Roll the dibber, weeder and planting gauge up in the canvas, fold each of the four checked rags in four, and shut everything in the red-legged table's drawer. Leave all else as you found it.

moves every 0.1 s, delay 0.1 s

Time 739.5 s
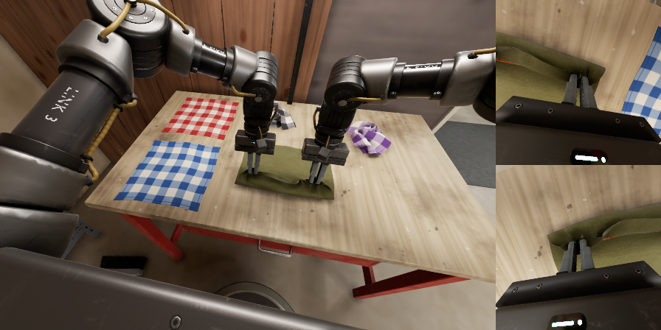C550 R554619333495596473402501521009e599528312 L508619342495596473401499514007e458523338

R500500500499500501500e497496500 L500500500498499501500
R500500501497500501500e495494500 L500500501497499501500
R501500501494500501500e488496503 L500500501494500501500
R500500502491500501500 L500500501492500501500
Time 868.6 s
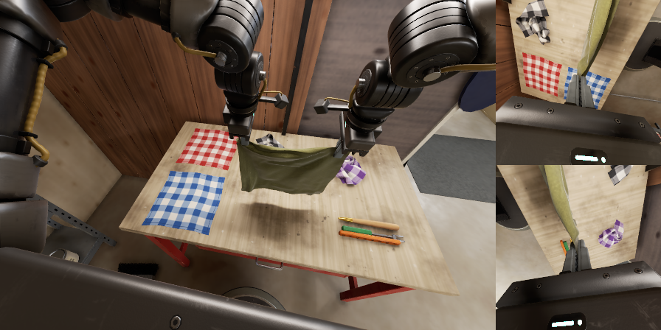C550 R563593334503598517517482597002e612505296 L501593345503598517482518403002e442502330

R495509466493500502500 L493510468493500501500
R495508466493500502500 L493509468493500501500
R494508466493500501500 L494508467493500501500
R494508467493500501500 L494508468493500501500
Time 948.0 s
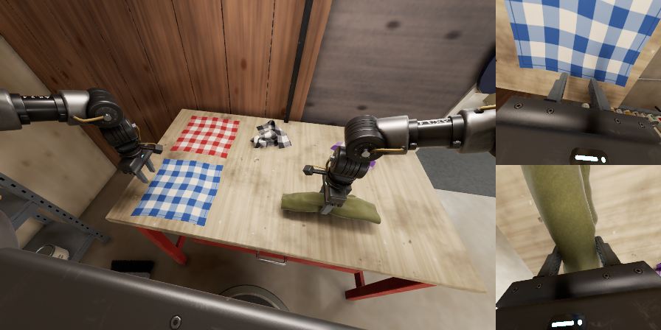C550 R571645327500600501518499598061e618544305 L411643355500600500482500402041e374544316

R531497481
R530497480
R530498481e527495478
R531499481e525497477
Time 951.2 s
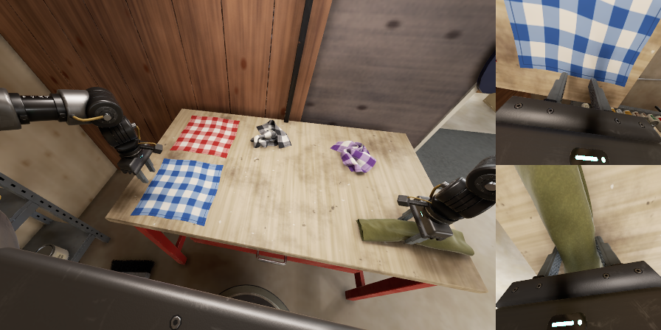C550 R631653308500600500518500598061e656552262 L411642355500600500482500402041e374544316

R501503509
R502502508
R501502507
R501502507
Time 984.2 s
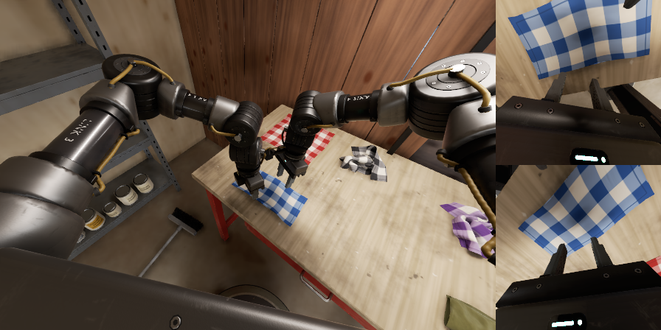C550 R535641350492600494452501588046e581540319 L508641338508600506548501412045e448550343

R494505509500483502500 L513505498501483498500
R494505509499483502500 L512505499501484498500
R495505508499485502500 L511505499501485498500
R495504507500487502500 L509504499501487498500
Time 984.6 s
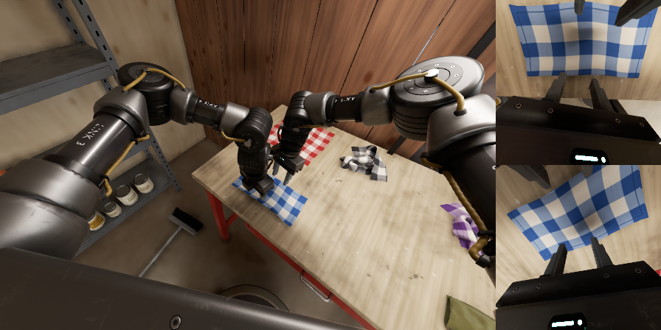C550 R533643354491599491432501574046e574542319 L513643337509599509567501426045e453554343

R497502505500490501500 L507502499501490499500
R498501503500494500500e496505501 L505501499500494499500
R499501501500497500500 Le501499500
hold
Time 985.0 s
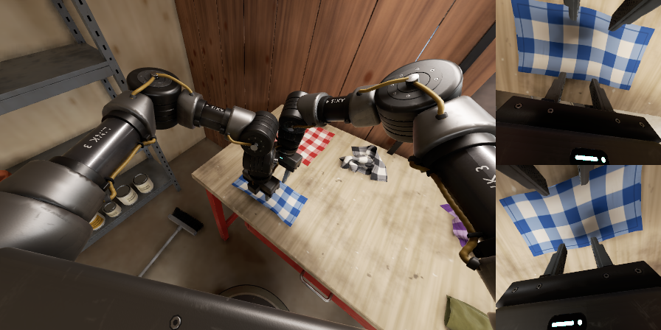C550 R532644355491599490424500565046e572544320 L516644337509599510576500435045e455555343

hold
R500499500
hold
R500500500 L500501500
R500502500 L500503500500499500500
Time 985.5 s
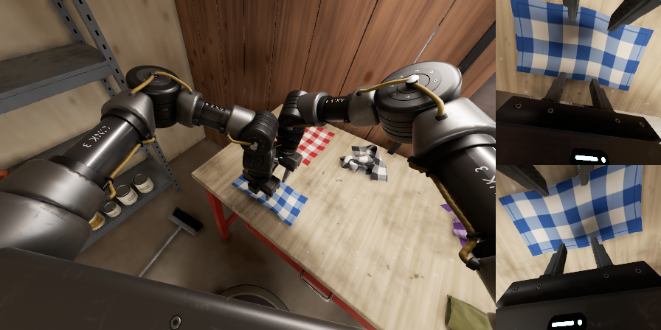C550 R532644356491599490423500564046e572543320 L516644337509599510576500435045e455554343

R500506500 L500506501
R500509501500499500500 L501509501500499500500
R499512502500498500500 L502512502500499500500
R499513502500498500500e496514501 L502514502500498500500
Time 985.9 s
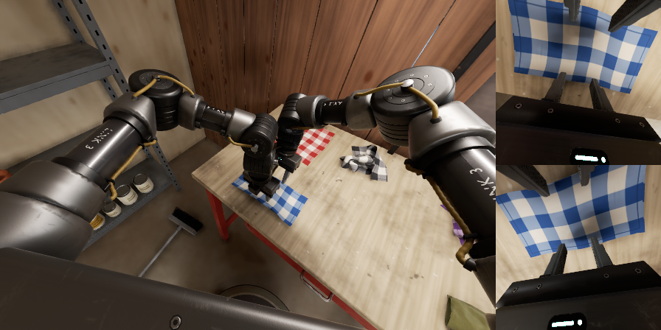C550 R531647356491599489423500563046e571546320 L517648338509599510577500437045e455557342

R500514501500498500500e498516502 L502513502500498500500
R500513501 L502512501500498500500
R500510501500499500500 L501510501
R500507501500499500500 L500508501
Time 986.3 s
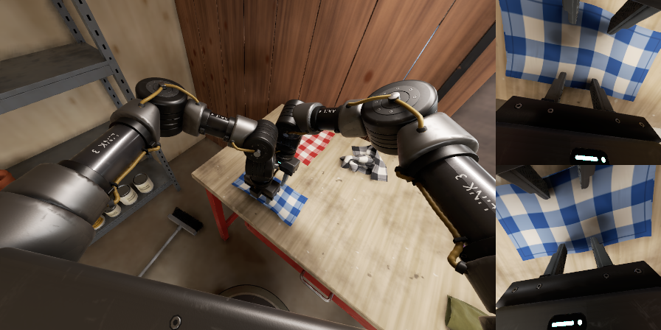C550 R531653356491599489421500562046e569552320 L517653338509599511579500439045e456561342

R499506501 L500505500
R500507500 L500506499
R500506500 L500506499
hold
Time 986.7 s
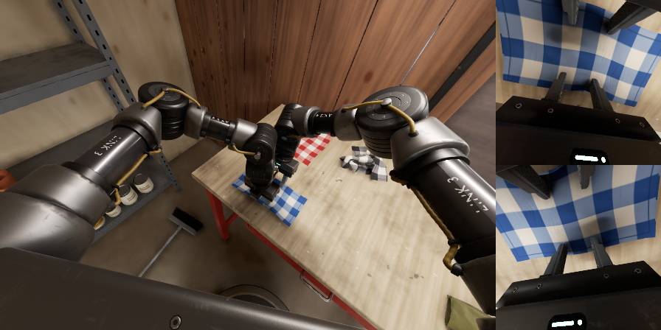C550 R531655357491599489421500561046e569554320 L517655338509599511579500439045e457562342

L500502500
R500502500500500500495 L500502500500499500495
hold
L500502500500500500500
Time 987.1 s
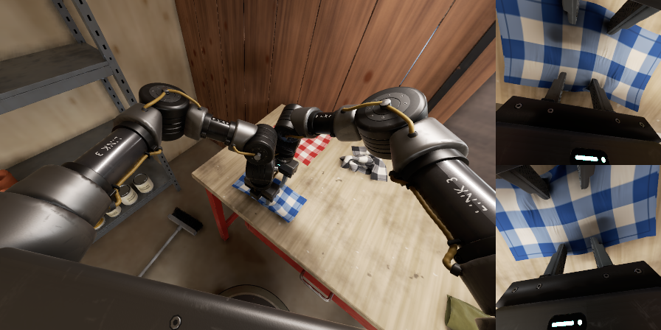C550 R531655357491599489421500561041e569554320 L517655339509599511579500439040e457562342

hold
R501501500500500500495 L500502500500500500496
hold
hold
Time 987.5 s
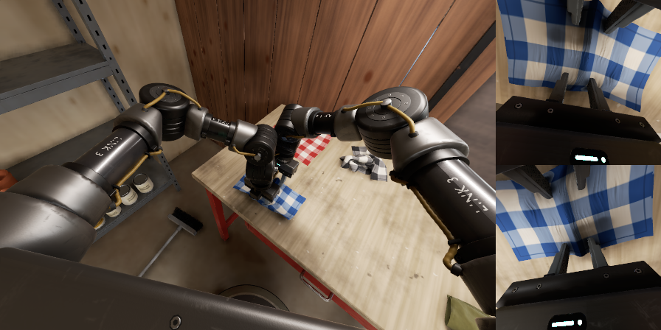C550 R531655357491599489421500561036e569554320 L517655339509599511579500439037e457562342

R500501500500500500496 L500501500500500500495
hold
hold
R500501500500500500495 L500502501500500500495
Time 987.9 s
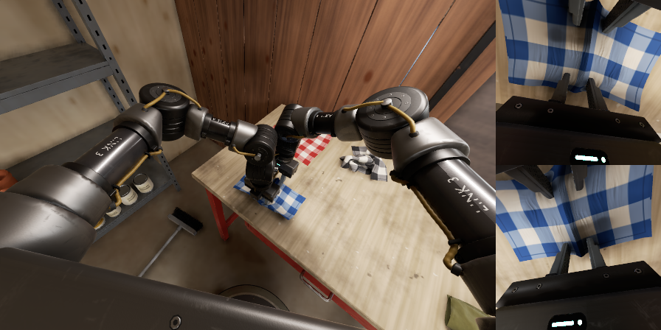C550 R531655357491599489421500561032e569554320 L517655338509599511579500439032e457562342

hold
hold
R501502501500500500495 L499502501500500500495
hold
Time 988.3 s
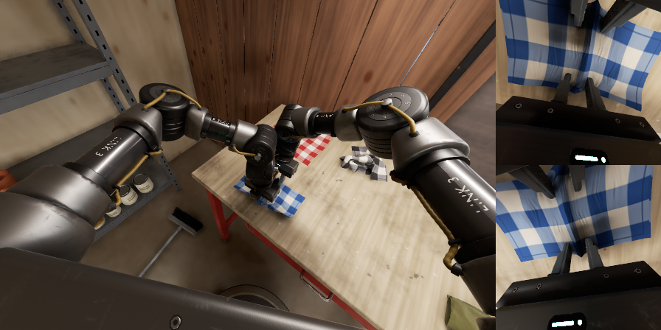C550 R531655357491599489421500561023e569554320 L517655338509599511579500439023e457563342

hold
R500501501500500500495 L499502501500500501495
hold
hold
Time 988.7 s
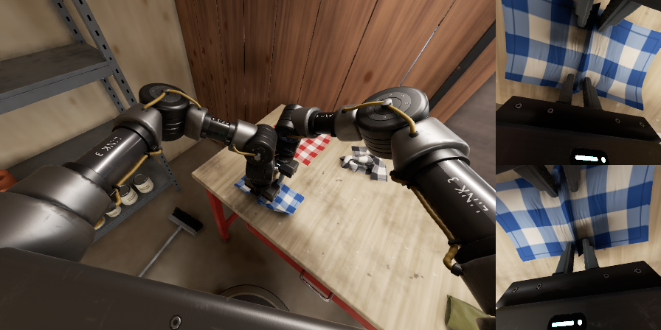C550 R531655357491599489421500561018e569554320 L517655338509599511579500439018e457563342

hold
R501501500500500499496 L499502501500500500495
hold
R500501500500500500500
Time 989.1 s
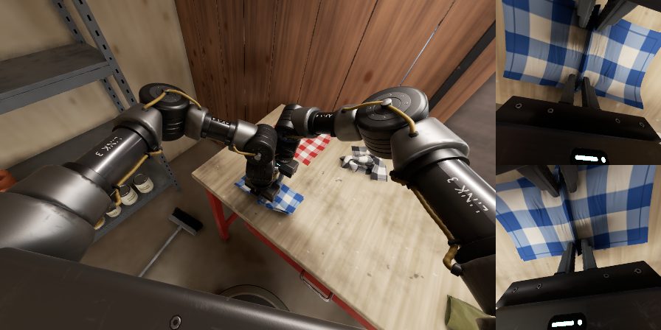C550 R531655357492599489421500561014e569553320 L517655338509599511579499439014e457563342

hold
R501501501500500500493 L499502501500500501493
R500501501500500500493 L499502501500500500493
R500501500500500500495 L500501500500500500495
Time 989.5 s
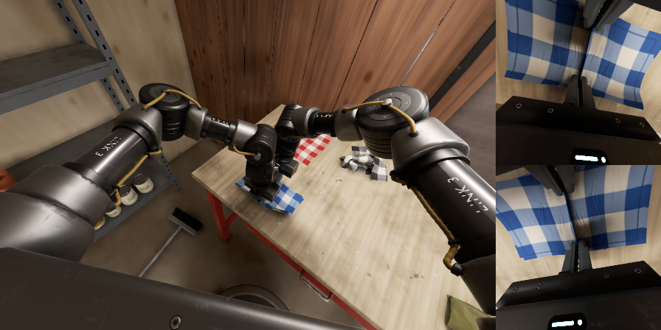C550 R531655357491599489421500561004e569554320 L517655339509599511579500439004e457563342

hold
hold
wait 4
R500500500 L500500500
R500498501 L500498500
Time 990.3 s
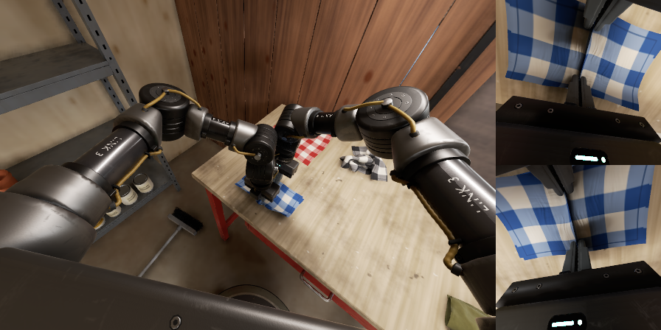C550 R531655357491599489421500561002e569553320 L517655339509599511579500439002e457562342

R500494501 L500495500
R500491500 L500491500
R500488499 L500488499e501488501
R500487499 L500486499
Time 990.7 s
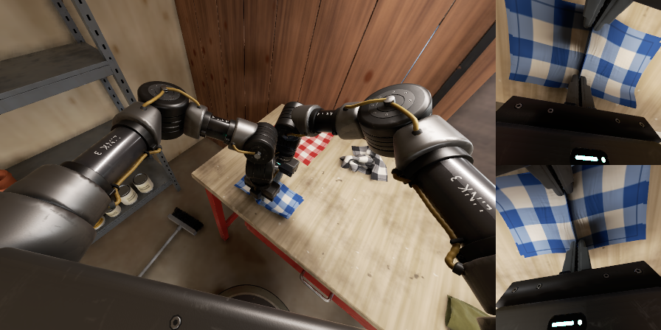C550 R531652357491599489421500561002e570551320 L517652338509599511579500439002e457560342

R501486500 L500486500
R501486500 L500487500
R500488500 L500488500
R500489500 L500489500
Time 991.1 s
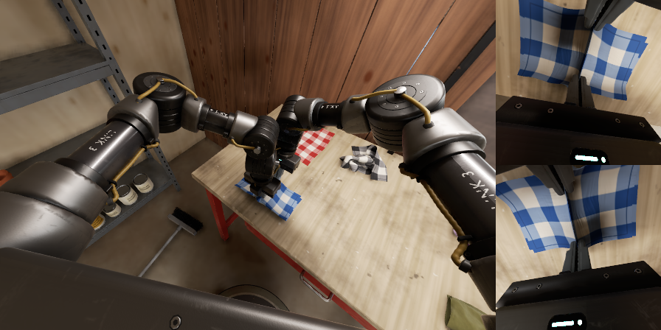C550 R531647356491599489421500561002e571547320 L517647338509599511579500439002e456556342

R500492500 L500492500
R500495500 L500495500
R500498500
L500499500
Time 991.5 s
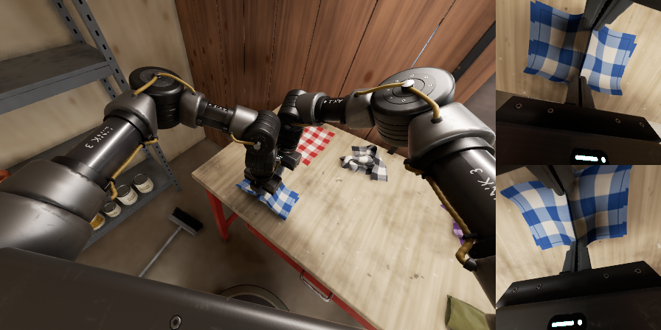C550 R531644357491599489421500561002e571545320 L517644339509599511579500439002e456554342

hold
hold
R500500500498500501500
R500500500496500503500
R500500500494500505500
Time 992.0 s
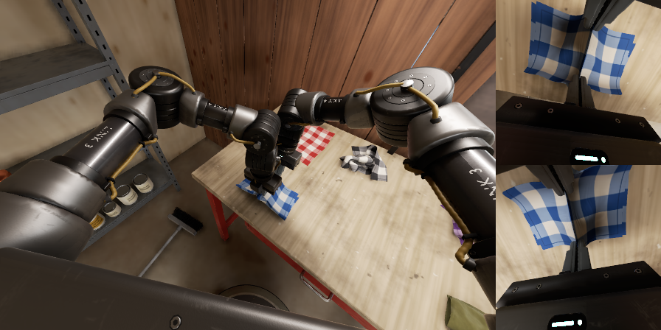C550 R531644357490599487421500561002e571546320 L517644339509599511579500439002e456554342

R500500500492500507500
R500501500489500509500
R500500500487500511500
R500500500488500510500
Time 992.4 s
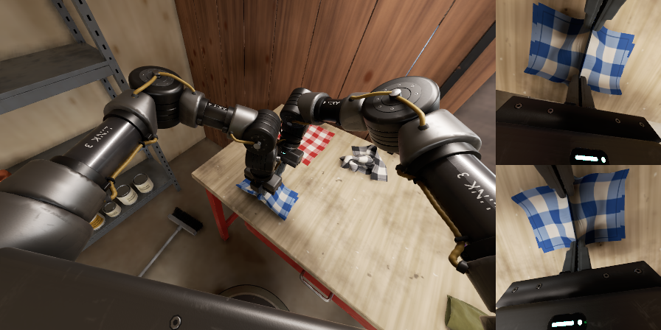C550 R531644356478593472421499561002e568551320 L517644339509599511579500439002e456554342

R501499501490500509500
R501499501493500507500
R501499501496500504500
R502500501498501501500
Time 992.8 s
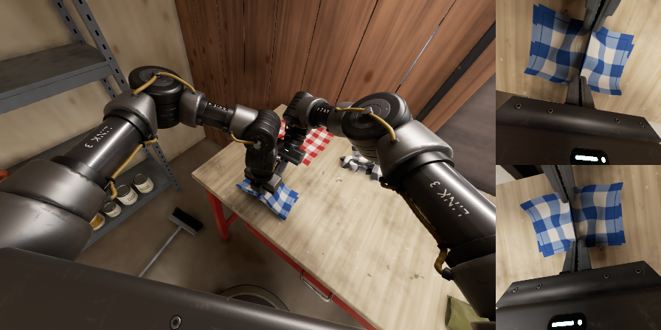C550 R531644356469587462421498561002e563557320 L518644339509599511579500439002e456554342

hold
R501499501500500500500
hold
hold
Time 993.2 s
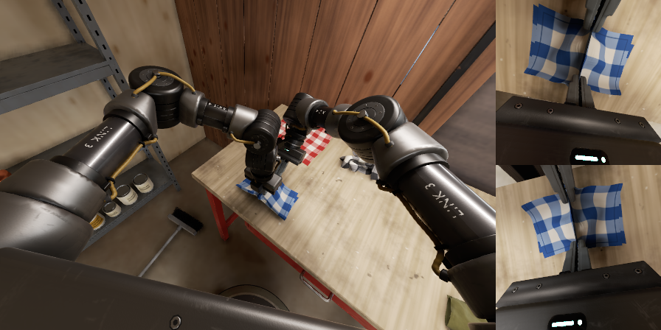C550 R531644356468586461421498561002e563557320 L518644339509599511579500439002e456554342

hold
R501500501501500499510
R501500500503500498515
R502500500504501497500
R502500499505501496524
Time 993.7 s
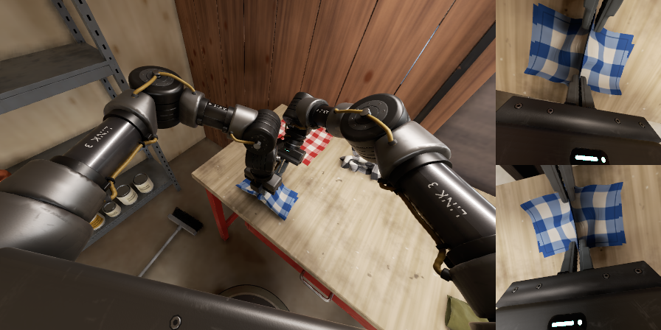C550 R531644356470588464421498561017e565556320 L517644338509599511579500439002e456554342

R500501498505500495500
R499501498506499495512
R500501499506500495500
R500501499505500496511
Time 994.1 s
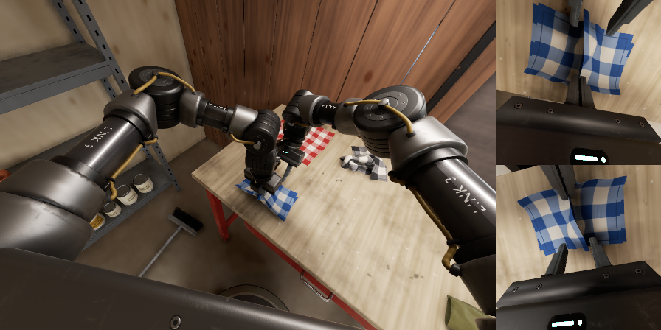C550 R531645356476593471421499561042e569552320 L517644338509599511579500439002e456554342

R500502498505500496500
R500503498505500497505 L500501500
R500505498504500497500 L500503499
R500507498502500498506 L500504499
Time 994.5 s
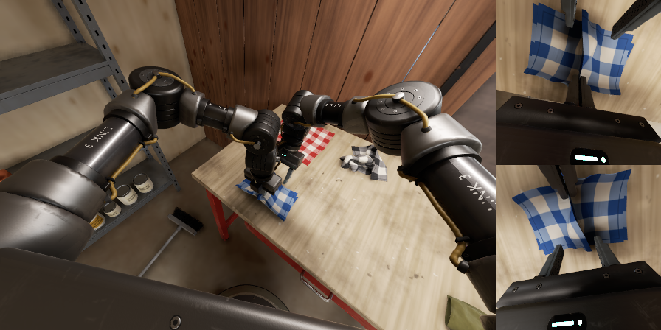C550 R531646355481595477421498561059e572551320 L517645338509599511579500439002e456554342

R500509498502500498500 L500504500
R500510498502500498506 L500504500
R499510498502500498500 L500504500
R499510498502500499505 L500504500
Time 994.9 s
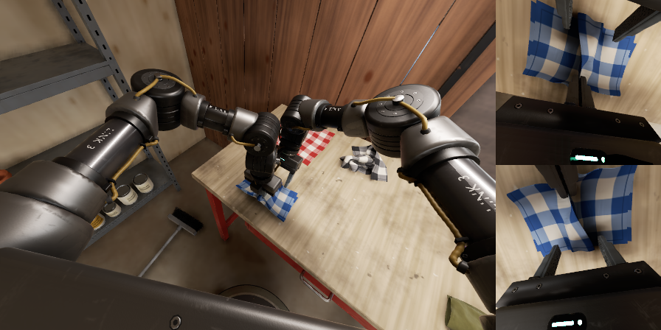C550 R531650354483596480421499561071e572553320 L517646338509599511579500439002e456556342

R500509498502500499500 L500504500
R500508498502500498496 L500504500
R500507499 L500503500
R500505499501500499486 L500502500
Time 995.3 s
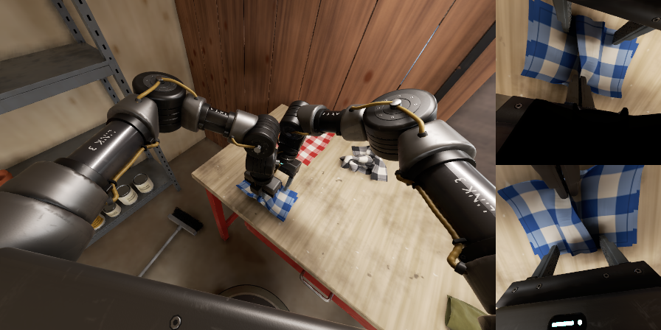C550 R531653354485597482421499561072e572555320 L517648338509599511579500439002e456557342

L500502500
hold
R499500500
R499500500500500500490
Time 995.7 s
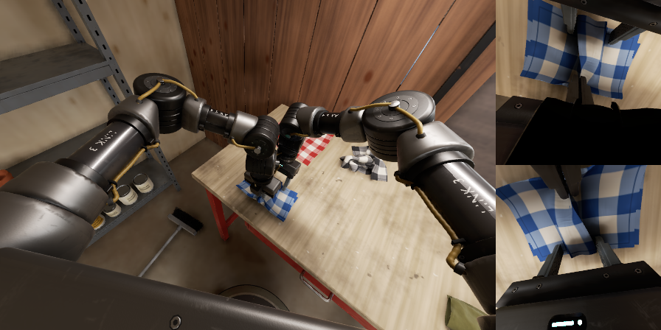C550 R531654354485597483421499561062e572555320 L517648339509599511579500439002e456557342

hold
R500500500500500500490
L500500499
R500500500500500500490
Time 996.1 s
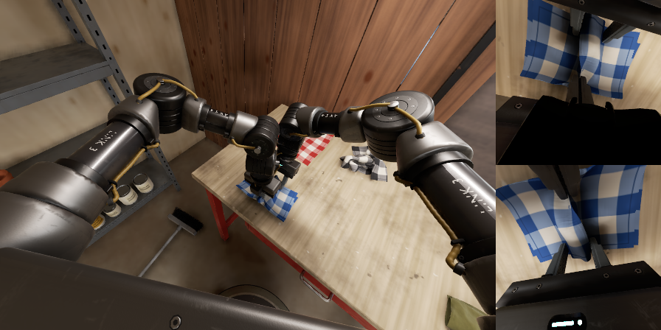C550 R531654354485597483421499561042e572555320 L517648338509599511579500439002e456557342

hold
R499500500
hold
hold
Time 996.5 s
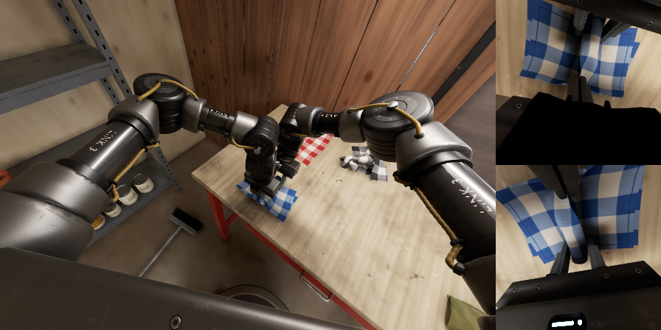C550 R531654354486597483421499561031e572555320 L517648338509599511579500439002e456557342

R500499500500500500490 L500500500
hold
hold
hold
R500500500500500500490
